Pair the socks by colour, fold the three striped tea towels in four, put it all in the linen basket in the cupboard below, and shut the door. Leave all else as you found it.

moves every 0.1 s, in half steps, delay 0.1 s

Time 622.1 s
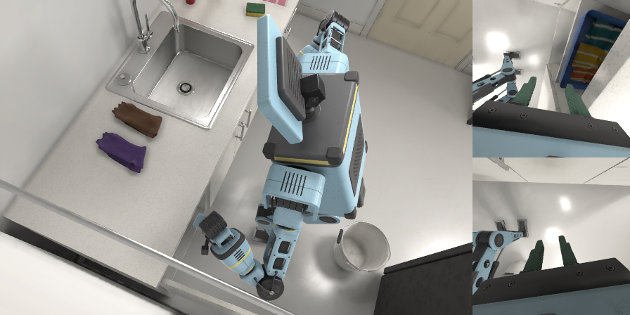C564 R587881506500600500513500599030e621766539 L490821329489597522409481537057e545811276

L482418507e453396440
L474434516501500502500e451392453
L471456521498500501500e455410470
L472474523498500501500e460430483
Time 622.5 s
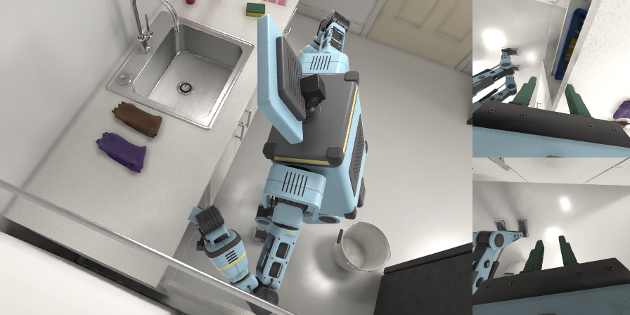C564 R587881506500600500513500599030e621766539 L485806332488597523410480537057e534789266

L475482523498500501500
L477484522498498501500
L477482522e472432494
L475484520498500501503e470450501
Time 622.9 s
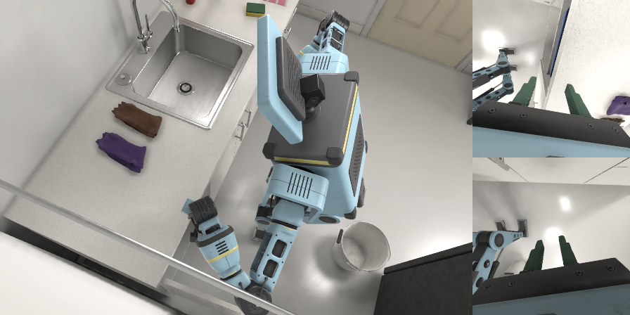C564 R587881506500600500513500599030e621766539 L480802337487597522409480537057e527774264

L476488518498500501500e464486516
L475490520498500501500e463518521
L477492522498500501500
L477492522498500501500
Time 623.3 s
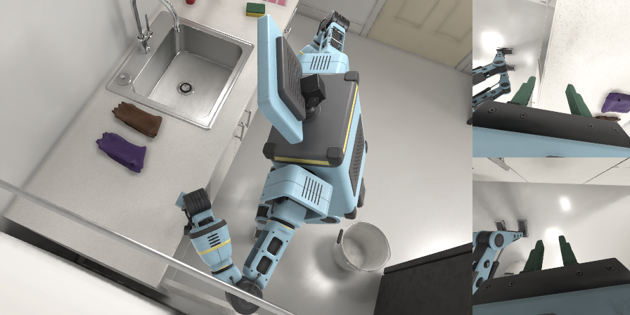C564 R587881506500600500513500599030e621766539 L475800341486597520409480537060e519775268

L477492522497498503500
L478492521
L466492531497500503500e452516542
L448492550494500502500e434498555
